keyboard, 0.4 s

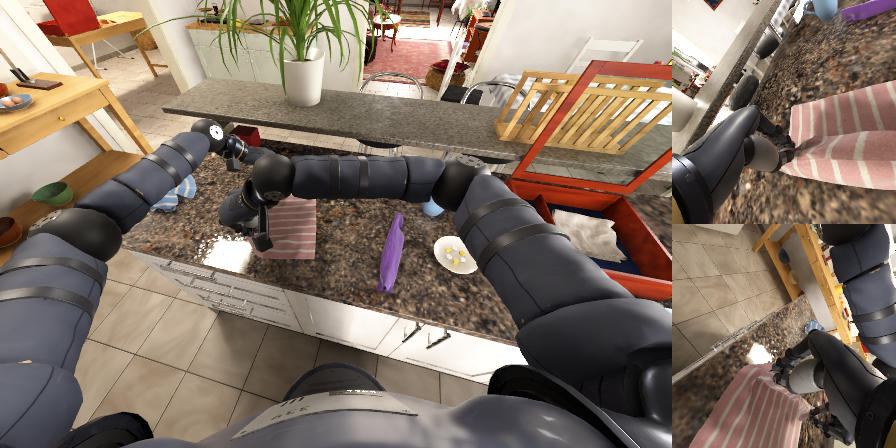R -203 427 322, -1 96 29, -100 0 -3, 0, tips 15 37 125, 25 49 125, 7 50 127, -10 43 56, -22 42 51. L -197 475 544, 3 100 6, -85 6 -52, 0, tips 14 -36 125, 23 -47 125, 7 -49 126, -10 -43 56, -22 -42 51. Base. Head -6 52. Camera 547, 0 78 62, 100 0 0

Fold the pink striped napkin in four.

R> d20 f12 w1 L> d9 f6 k1
